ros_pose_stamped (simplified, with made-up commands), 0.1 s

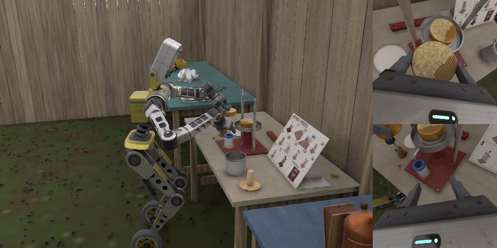R 476 -188 186, 37 65 -67, 87 -50 0, 72. L 488 69 219, 67 -26 -69, -36 -93 0, 98. Base. Camera 413 -2215 946, -8 94 -33, 100 8 -3
right_pose: {position: {x: 0.4763, y: -0.1882, z: 0.1861}, orientation: {x: -0.790, y: -0.458, z: -0.354, w: 0.204}}
right_gripper: {position: 0.0723}
left_pose: {position: {x: 0.4885, y: 0.0688, z: 0.2189}, orientation: {x: 0.904, y: -0.171, z: 0.385, w: 0.071}}
left_gripper: {position: 0.0980}
base: {forward: 0.0000, left: 0.0000, turn_left: 0.000}

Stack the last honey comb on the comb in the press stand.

right_pose: {position: {x: 0.4762, y: -0.1884, z: 0.1861}, orientation: {x: -0.789, y: -0.458, z: -0.354, w: 0.204}}
left_pose: {position: {x: 0.5228, y: 0.0360, z: 0.2299}, orientation: {x: 0.910, y: -0.126, z: 0.392, w: 0.055}}
left_gripper: {position: 0.0953}
